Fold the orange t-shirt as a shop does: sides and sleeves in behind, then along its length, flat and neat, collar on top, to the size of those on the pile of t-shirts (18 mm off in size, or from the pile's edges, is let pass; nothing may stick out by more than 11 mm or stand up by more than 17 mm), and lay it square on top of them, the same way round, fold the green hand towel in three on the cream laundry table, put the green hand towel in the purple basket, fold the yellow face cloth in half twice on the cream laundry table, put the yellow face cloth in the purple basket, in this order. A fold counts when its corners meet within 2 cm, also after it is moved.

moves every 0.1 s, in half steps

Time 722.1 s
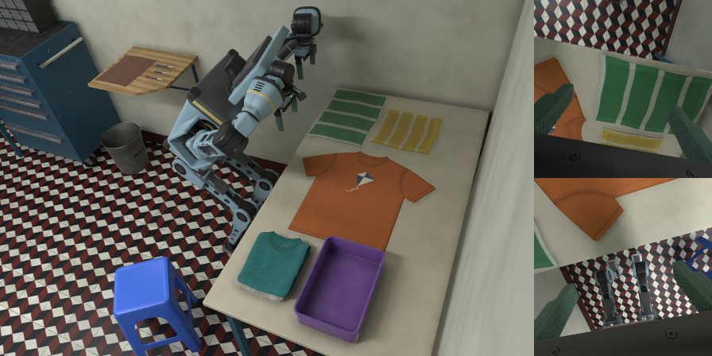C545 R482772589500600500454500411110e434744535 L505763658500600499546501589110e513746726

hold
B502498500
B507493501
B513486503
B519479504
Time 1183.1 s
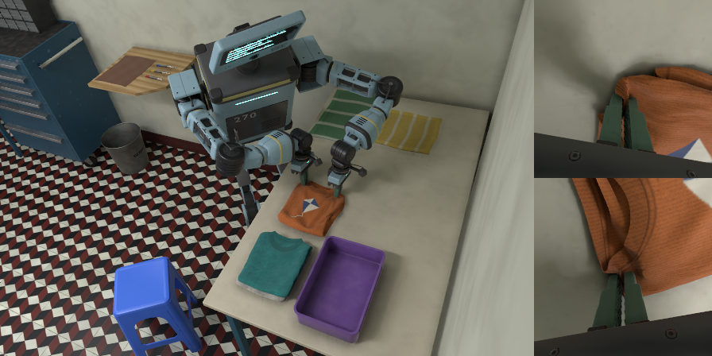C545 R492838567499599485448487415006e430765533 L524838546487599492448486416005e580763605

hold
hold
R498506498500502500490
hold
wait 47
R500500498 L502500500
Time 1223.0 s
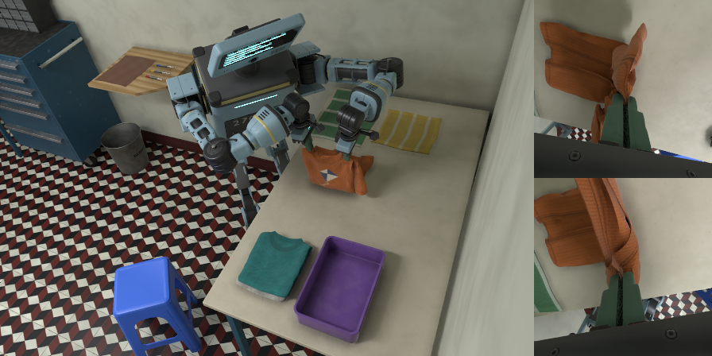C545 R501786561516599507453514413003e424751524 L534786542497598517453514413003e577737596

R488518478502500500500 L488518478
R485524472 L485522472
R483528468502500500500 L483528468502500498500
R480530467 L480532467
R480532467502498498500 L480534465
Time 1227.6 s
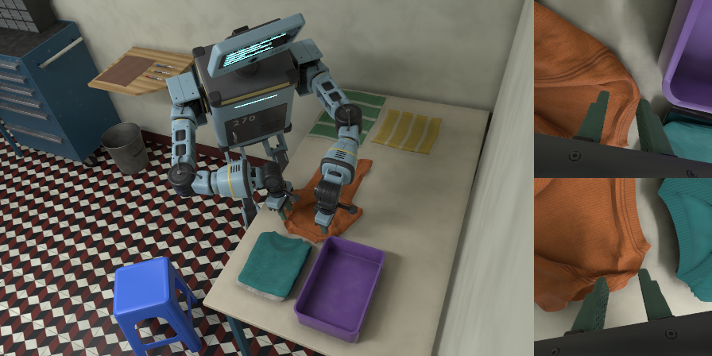C545 R474823515513599502453508412035e389769517 L510822495495599511453507412036e536757560

R498468525497500505500 L522468513496500501500
R501474530499500504500 L527476516496500499500
R502480534499500506500 L530480519496500499500
R502480538 L534482523496500499500
R503484544501500506503 L539482528495500497500e549480528
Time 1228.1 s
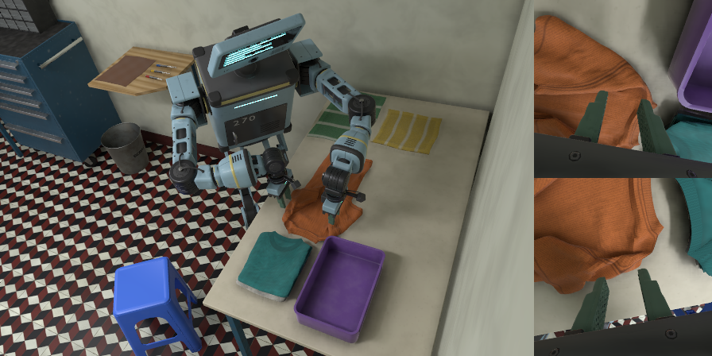C545 R474816525509600500453505412035e392765517 L518816500496600507453504412036e549753566

R506484548501500506500 L542484532495500497503e552478534
R506486552499498506500 L544486535495500497500
R507490554499498506500 L549488539
R510490559501500506500 L551490540498500498500
R510492563501500506500 L554494544496500499500
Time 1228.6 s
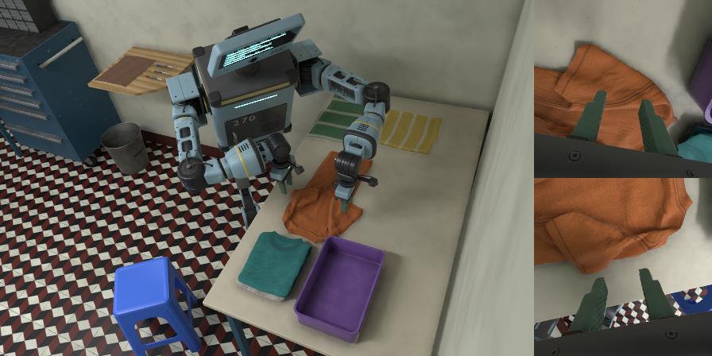C545 R476813540503600500453502412038e399764517 L531813511498600503453502412039e563748577

R510496561 L554494544495500497500
R509498557499500504500 L549496541
R507498545 L538498532498500498500
R505498534500500502500 L528500524
R503500518 L514500512
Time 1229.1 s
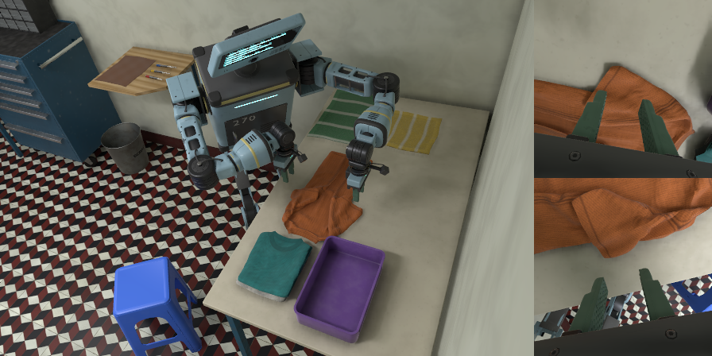C545 R478812552500600500453500412038e408764519 L542812520500600500453500412039e573747589

L505500503
hold
L500500500
hold
R500500500500506500500 L500500500500504500500
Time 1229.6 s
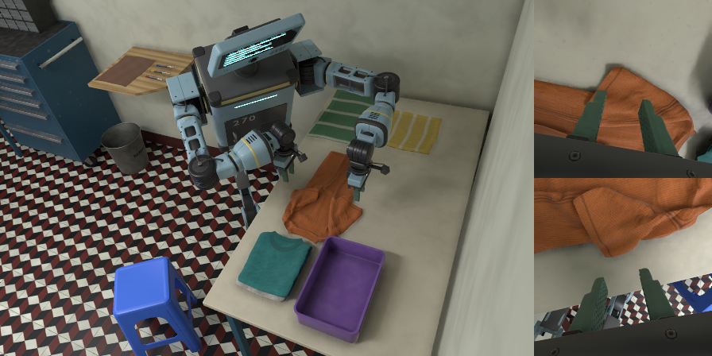C545 R478812552500600500453500412038e408764519 L542812520500600500453500412039e574747589

R502502500500514500500 L500502500500506500500
R502504502500520500500 L500504500500510500500
R503504504500526500500 L500504500500514500500
R503504504500530500500 L500504500498516500500
R502504502500534500500 L500504500498516500500
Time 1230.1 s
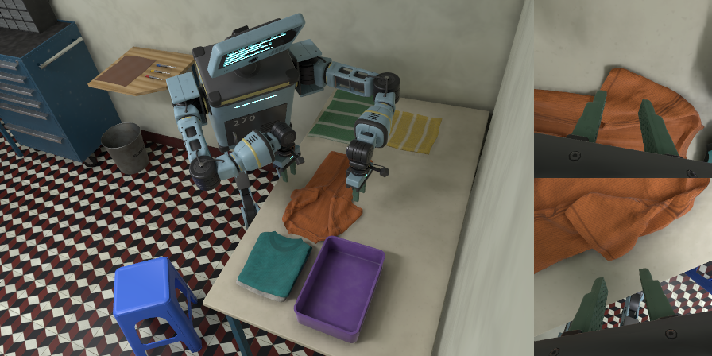C545 R479813553500600500434500425038e409765520 L542813520500600500443500418039e574748589

R502504502500536500500 L502506502500518500500
R503506504500534500500 L502506500500518500503
R503506504500534500500 L502506500500518500500
R503506504500536500500 L500506502500518500500
R503506504500536500500 L500506502500518500500
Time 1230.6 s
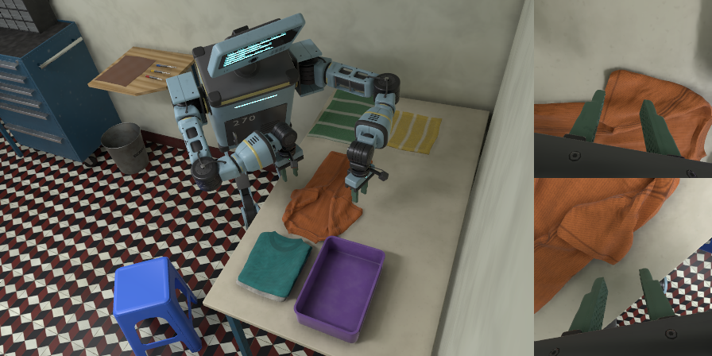C545 R479814554500600500413500451038e409767521 L542814520500600500430500429042e574749589

R503508504500534500500 L500508500500518500500
R502508502500534500500 L502508500500516500500
R502508502500534500500 L500508500500516500500
R503508504500534500500 L500506500500518500500
R503508504500536500500e502502502 L500506500500518500500
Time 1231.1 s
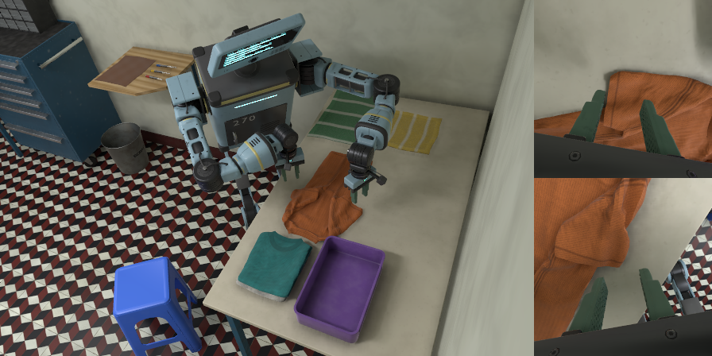C545 R480817555500600500402500483038e410770522 L542816521500600500419500442042e574750589

R503508504500536500500e502488498 L502508500500518500500
R503508504500534498500e502492498 L502510500500518500500
R502508502498534498500 L500510502500518500500e500498500
R502508502500534500500 L500508502500518500500
R503506504500534500500 L500504500498518502500
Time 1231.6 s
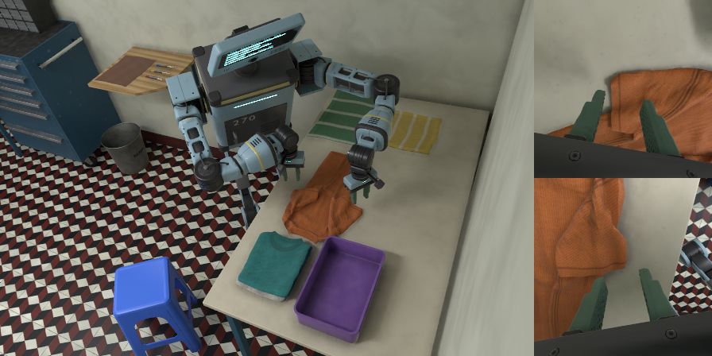C545 R481819555500600500401500516038e411770522 L543819521500600500410500457042e574750589

R503508504500536498500 L500510500498518502500
R503508504498536498500 L502508500500518502500
R503510504498534498500 L502508500500518502500
R503510504500534498500 L500508500500518502500
R502508502500534498500 L500510500498518500500
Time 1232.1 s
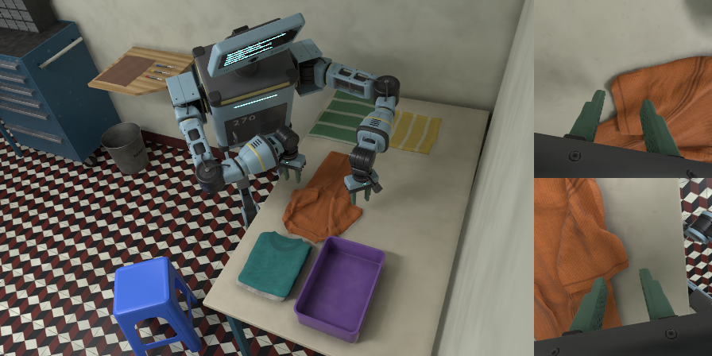C545 R482821556502600499412502548038e411773523 L543821521498600500404498473042e574752590

R502508502498536498500 L500510500498518500500
R503510504498536498500 L502510502500516502500
R503512504500534498500 L502510500500516502500
R503512504500534500500 L500510500500518502500
R502512502498534500500 L500512500498518502500
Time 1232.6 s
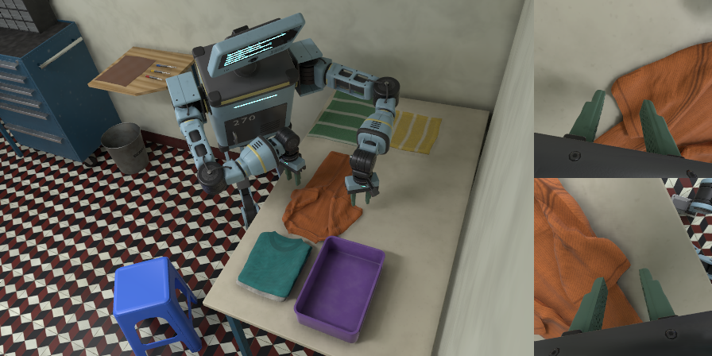C545 R482824557502600497433503574038e412777524 L543824521496600500401497489042e574753590

R502514502498534498500 L500514500498518502500
R500516502498536498500 L500516502500518502500
R500516502500536498500 L500516500500518502500
R500516502500534498500 L500516500500518500500
R502518500498532498500 L500518500498516500500
